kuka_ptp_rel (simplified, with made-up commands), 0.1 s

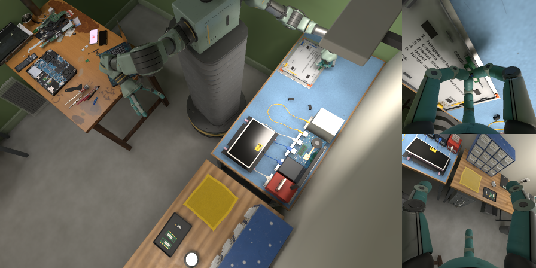R joints 140 29 72 133 27 133 49, 204 -514 452, 78 4 -63, 11 -99 8, 142, tips 0 -82 147, 71 41 147, -71 41 147. L joints 33 38 -7 60 77 -120 -139, 481 514 39, -5 -2 -100, 97 22 -6, 7, tips 0 17 133, 7 -5 133, -7 -5 133. Torso joints 485. Base. Camera 766 -535 1379, -31 12 -94, 63 76 -11

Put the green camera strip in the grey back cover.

L: PTP_REL {A1 0.05, A2 -0.03, A3 -0.06, A4 -0.34, A5 -0.24, A6 0.40, A7 -0.36}
L: GRIP(0.0)
